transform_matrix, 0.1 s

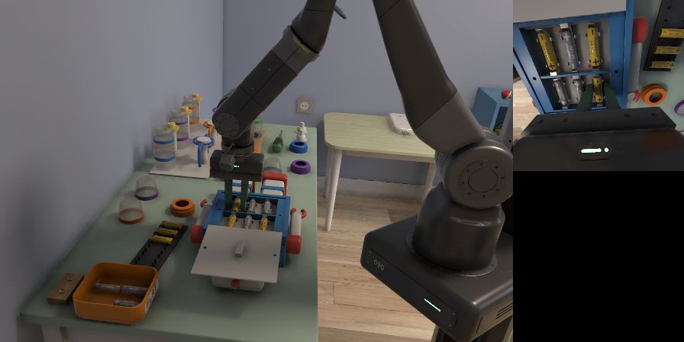R 337 -354 71, 0 0 -100, 78 -63 0, 21. Base. Camera 776 386 585, -49 -75 -45, -85 53 4
matrix: 0.629 0.778 -0.001 0.337 0.778 -0.629 -0.002 -0.354 -0.002 0.000 -1.000 0.071; gripper: 0.021
base: 0.000 0.000 0.000

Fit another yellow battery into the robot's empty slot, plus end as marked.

matrix: 0.628 0.778 -0.002 0.337 0.778 -0.628 -0.004 -0.354 -0.004 0.001 -1.000 0.071; gripper: 0.028
